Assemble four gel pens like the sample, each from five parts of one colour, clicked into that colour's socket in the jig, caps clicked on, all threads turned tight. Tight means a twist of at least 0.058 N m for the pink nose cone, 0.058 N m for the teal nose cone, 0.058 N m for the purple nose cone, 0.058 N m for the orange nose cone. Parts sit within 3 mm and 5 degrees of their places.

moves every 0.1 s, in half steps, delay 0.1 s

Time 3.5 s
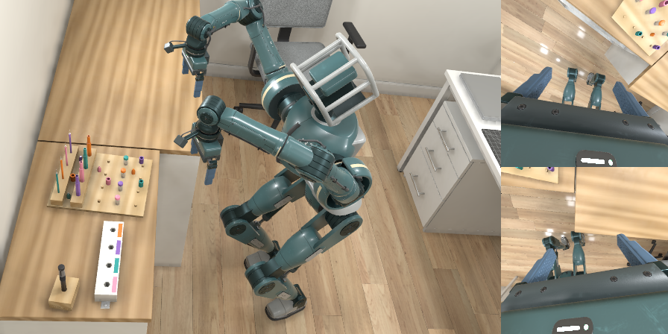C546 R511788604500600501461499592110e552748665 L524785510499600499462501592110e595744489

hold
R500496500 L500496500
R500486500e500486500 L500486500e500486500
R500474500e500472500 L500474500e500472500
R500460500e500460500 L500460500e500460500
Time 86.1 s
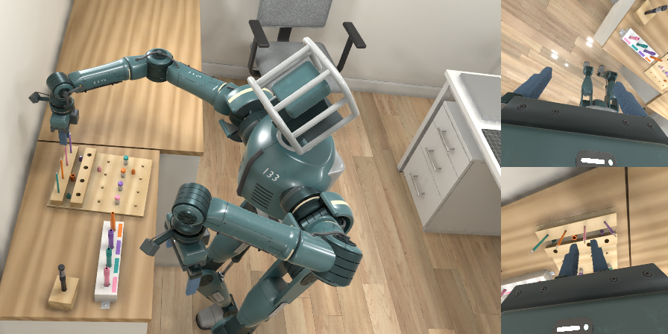C546 R419819553500600499501501600022e484762590 L514748403500600499458501591110e587710393

R500534500
R500526500
R500516500
hold
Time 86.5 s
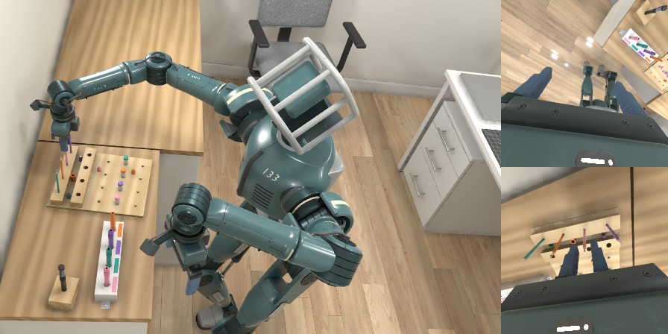C546 R419827553501600500501500600022e484765589 L514748403500600499458501591110e587710393

hold
R500500500500500500478
hold
hold
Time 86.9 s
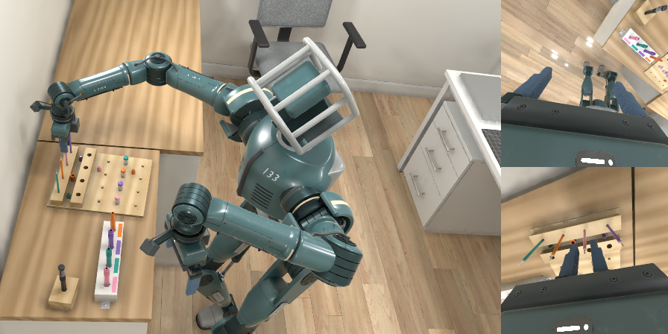C546 R419827553500600499501501600017e484765589 L514748403500600499458501591110e587710393

hold
hold
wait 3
R500490500
R500476500
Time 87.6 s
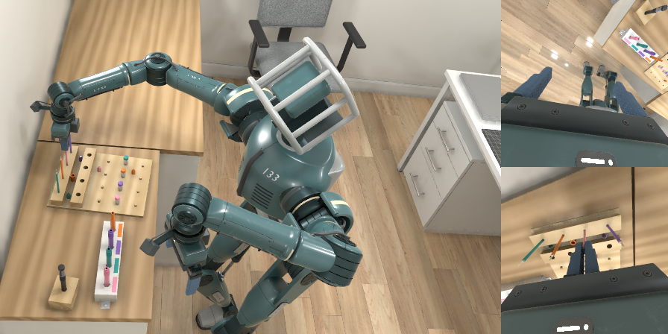C546 R419827553500600500501500600004e484765589 L514748403500600499458501591110e587710393

R499460502
R501450498
R509438482
R520432460
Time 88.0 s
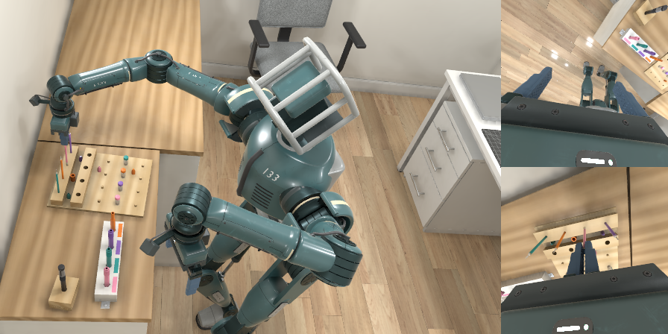C546 R419820553500600499501501600004e484762590 L514748403500600499458501591110e587710393

R530438438
R537446421500498500500
R539456411
R542462408e486480467
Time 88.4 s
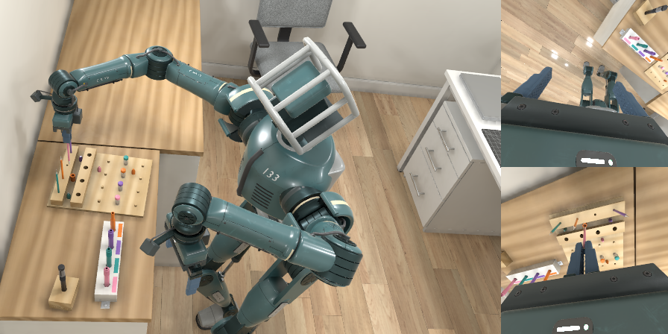C546 R425807541500600500500500600004e483758587 L514748403500600499458501591110e587710393

R543466406501498498500e486480461
R543468406e484482454
R543472406500498500500e486482453
R545476407498496499500
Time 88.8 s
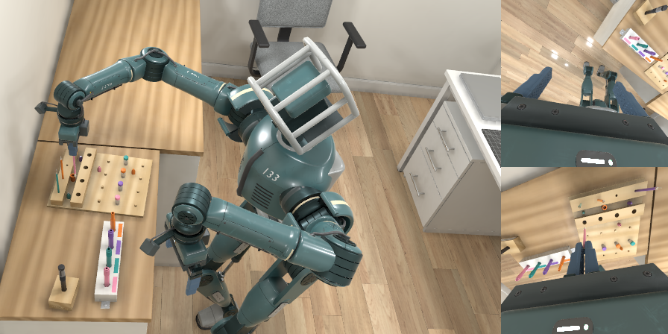C546 R434800522500600500499500600004e480754579 L514748403500600499458501591110e587710393

R545478407
R543478404
R543480404500498500500
R543482404
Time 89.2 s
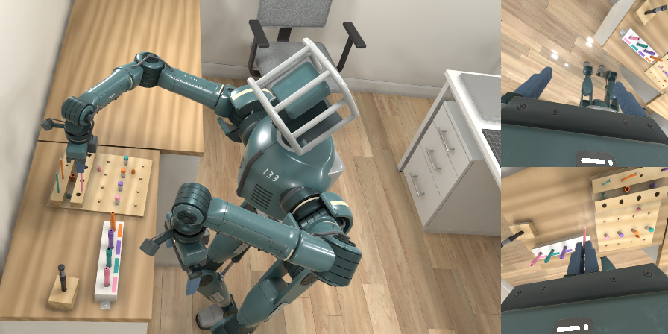C546 R443795502501600500498500600004e477751567 L514748403500600499458501591110e587711393

R546484403500498500500
R545486405
R545488405500498500500
R543490404
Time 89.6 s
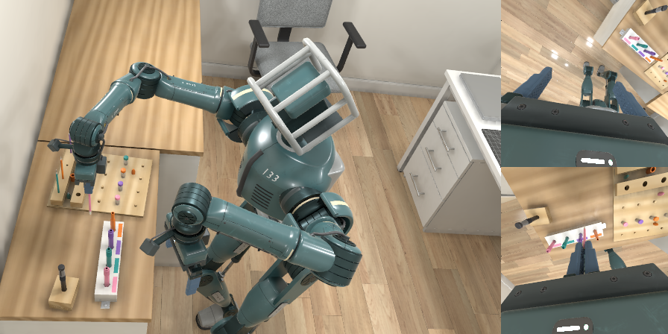C546 R453791482501600500496500600004e477749551 L514748403500600499458501591110e587711393

R544492402498498499500
R546494403498496499500
R545500405
R541508412
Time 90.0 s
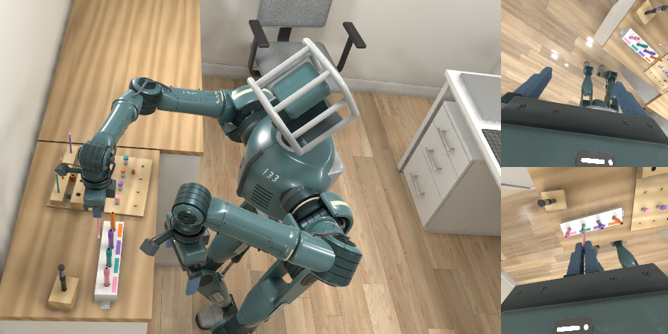C546 R462789461501600500494500600004e480747532 L514748403500600499458501591110e587711393

R529518433
R518522459
R507514483
hold
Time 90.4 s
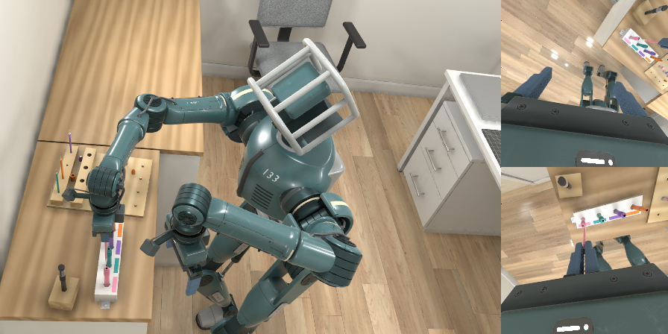C546 R469792447501600500494500600004e485748519 L514748403500600499458501591110e587711393

hold
hold
R499512502
R499522502
R499524502
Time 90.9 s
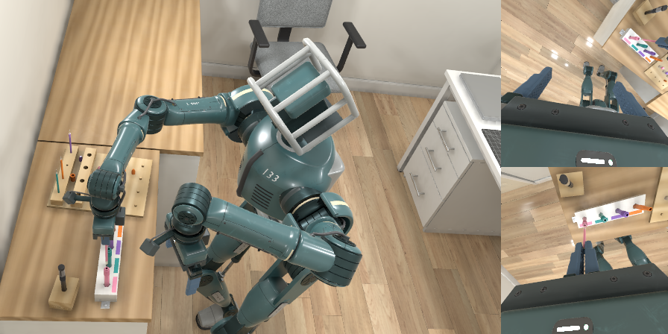C546 R469794446501600500494500600004e485749519 L514748403500600499458501591110e587711393

R500518500
R500514500
R500512500
R500510500
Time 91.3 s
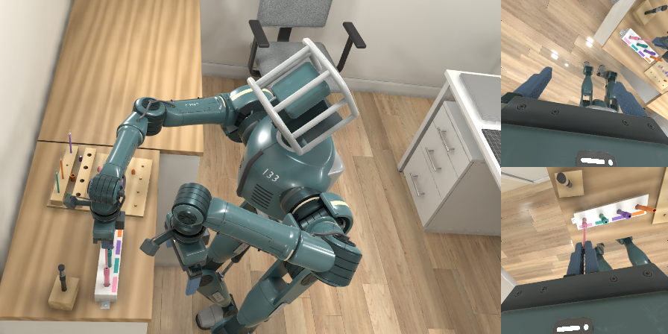C546 R469798446501600500494500600004e484751519 L514748403500600499458501591110e587711393

R500510500
hold
hold
hold
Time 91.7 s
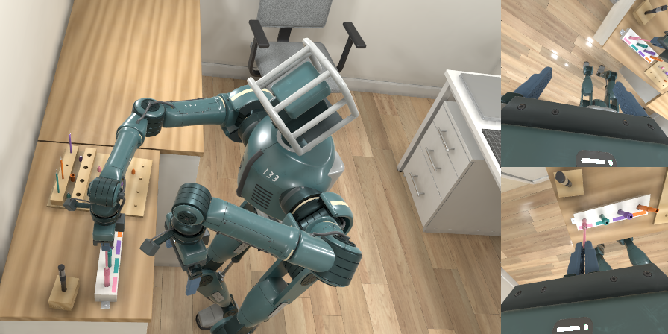C546 R469800446501600500494500600004e484752519 L514748403500600499458501591110e587711393

R500528500
R500560500
R500582500500498500500
R500582500
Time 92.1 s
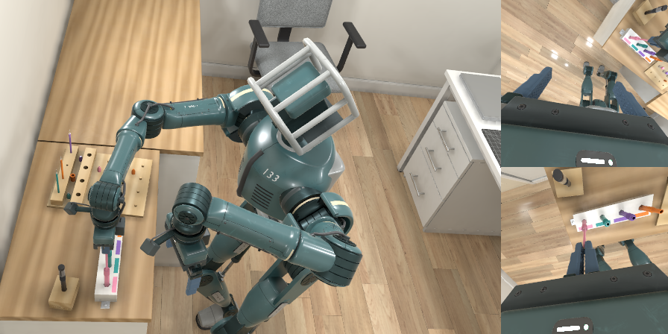C546 R469806446501600500494500600004e483755519 L514748403500600499458501591110e587711393

R500580500
R502570501
R500548500
R500526500
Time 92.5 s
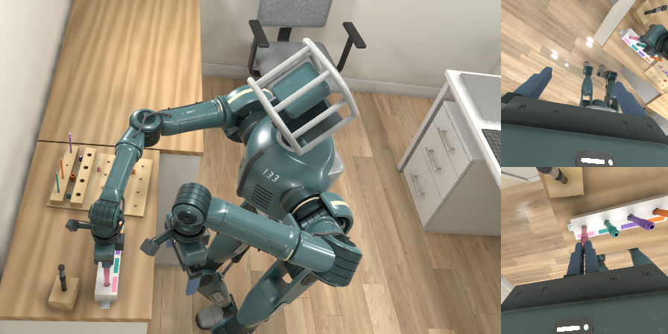C546 R469822446501600500493500600004e483763520 L514748403500600499458501591110e587711393

R500508500
R500502500500500500518
R500500500
hold
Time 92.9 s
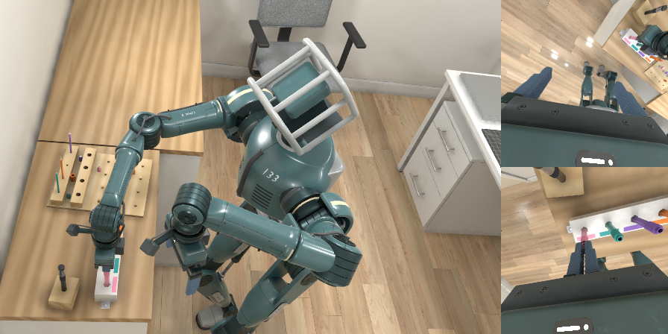C546 R469825446501600500493500600006e483765520 L514748403500600499458501591110e587711393

hold
hold
hold
R500476500
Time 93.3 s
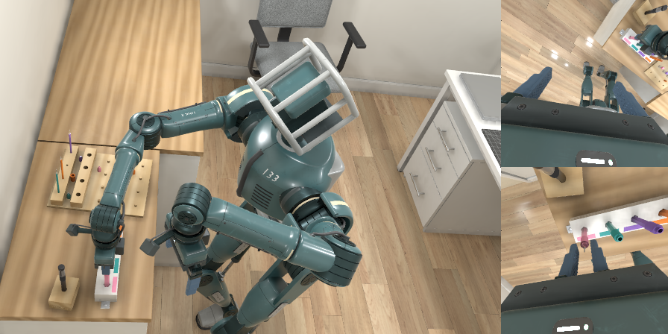C546 R469825446501600500493500600022e483765520 L514748403500600499458501591110e587711393

R499454504
R488444520e492462523
R474446542500502500500
R455458566
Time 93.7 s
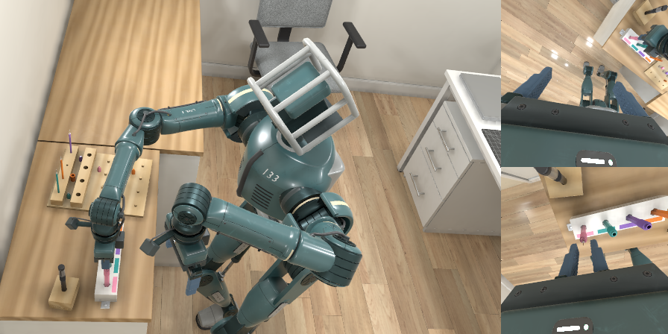C546 R468818448501600500493501600022e482760521 L514748403500600499458501591110e587711393

R445472584500502500500
R441484594500504500500
R438490597
R438494595500502500500
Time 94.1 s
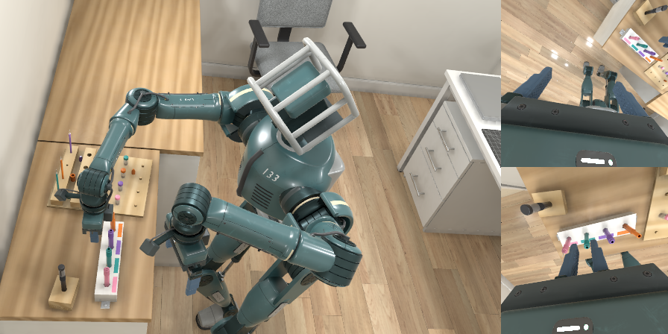C546 R458811464501600499495501600022e477757537 L514748403500600499458501591110e587711393

R438498595500502500500
R440500595
R440504595502504501500
R438506595
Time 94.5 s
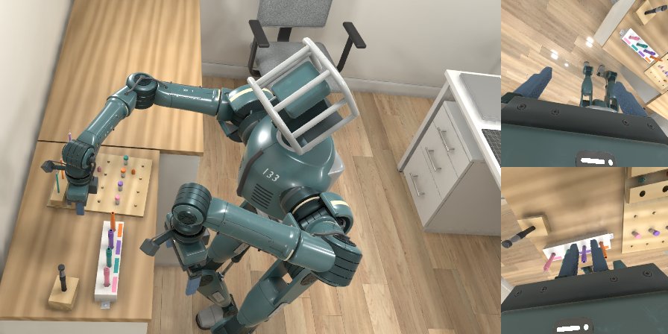C546 R445810484501600499497501600022e475757553 L514748403500600499458501591110e587711393

R439510593
R438512595500502500500
R440514595500504500500
R441518592
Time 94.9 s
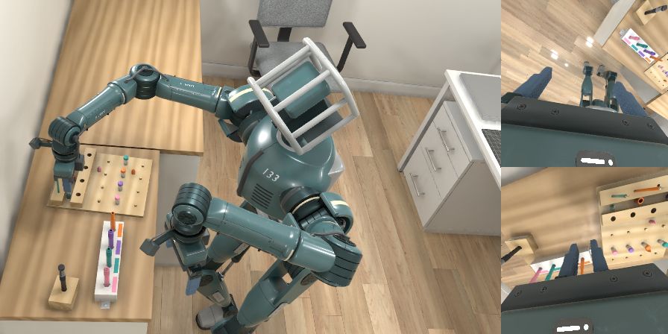C546 R432812504500600499499501600022e476758565 L514748403500600499458501591110e587711393

R445522586502502501500
R456526567502502501500
R474524542
R489514518
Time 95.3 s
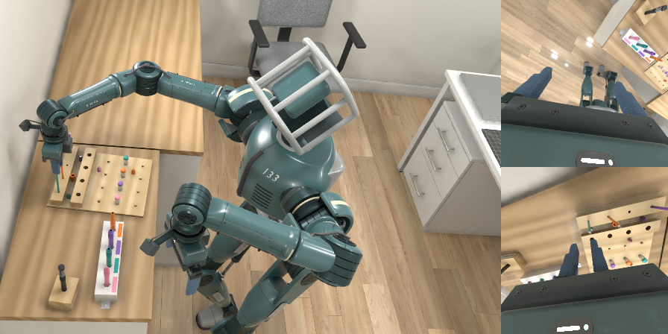C546 R420817522501600500501500600022e477761570 L514748403500600499458501591110e587711393

hold
hold
hold
R499516498
R499532498
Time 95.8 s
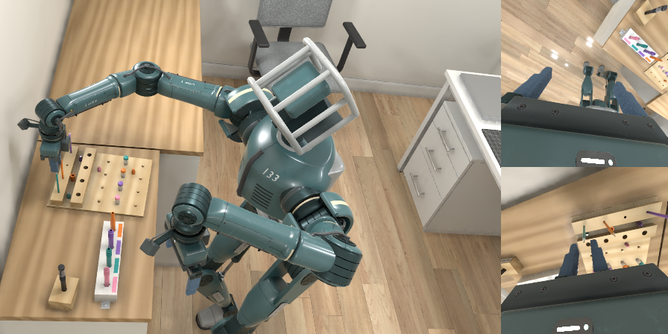C546 R419818524500600500501500600022e477762571 L514748403500600499458501591110e587711393

R501540498
R500534500
R500524500
R500516500
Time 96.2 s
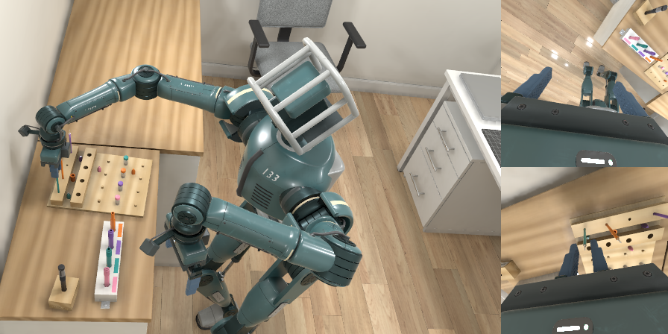C546 R419825524500600500501500600022e477765570 L514748403500600499458501591110e587711393

hold
hold
R500500500500500500478
hold
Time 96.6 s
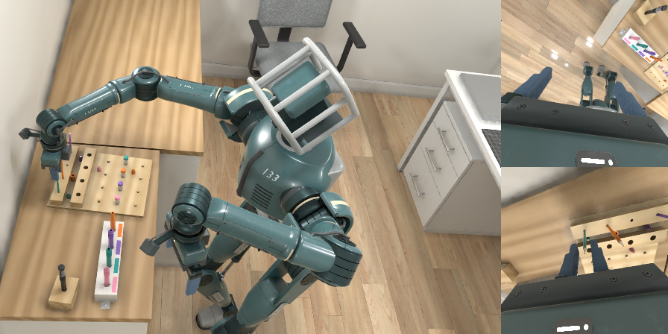C546 R419828524500600500501500600022e477766570 L514748403500600499458501591110e587711393

hold
hold
hold
hold
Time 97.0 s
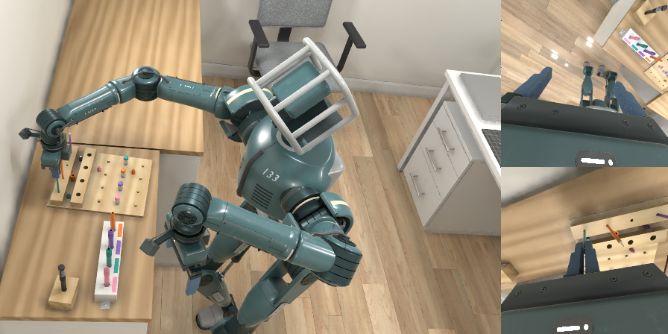C546 R419828524500600500501500600005e477766570 L514748403500600499458501591110e587711393

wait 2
R500488500
R500476500
R500460500
R503450497
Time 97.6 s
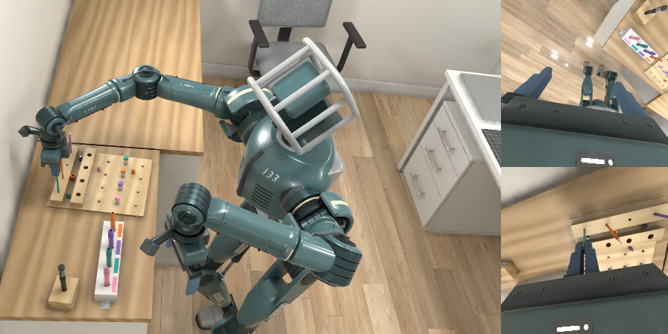C546 R419824524500600500501500600004e477765570 L514748403500600499458501591110e587711393

R513442485
R526438468e499466496
R539440449
R551446435500498500500
